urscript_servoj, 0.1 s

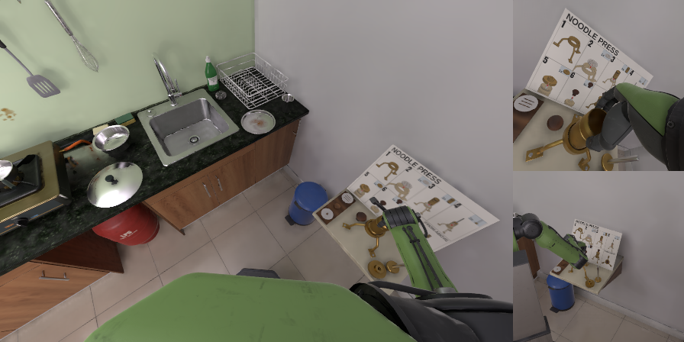R joints -10 38 91 -66 73, 389 -486 186, 0 -3 -100, 48 -88 3, 51, tips 15 13 124, 24 78 125, 6 79 126, -10 43 56. Torso joints 937. Base. Camera 119 4 918, 53 4 -84, 7 -100 0
servoj([-0.1802, 0.6601, 1.5818, -1.1495, 1.2736])
rq_move(120)
set_thumb([0.015, 0.013, 0.124])
set_index([0.024, 0.078, 0.125])
set_middle([0.006, 0.079, 0.126])
set_ring([-0.010, 0.043, 0.056])
set_torso([0.937])
set_base([0.000, 0.000, 0.0000])

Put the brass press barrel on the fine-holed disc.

servoj([-0.0982, 0.6258, 1.5384, -1.3219, 1.4454])
rq_move(159)
set_thumb([0.016, 0.032, 0.122])
set_index([0.023, 0.070, 0.124])
set_middle([0.006, 0.070, 0.123])
set_base([0.000, 0.000, 0.0002])
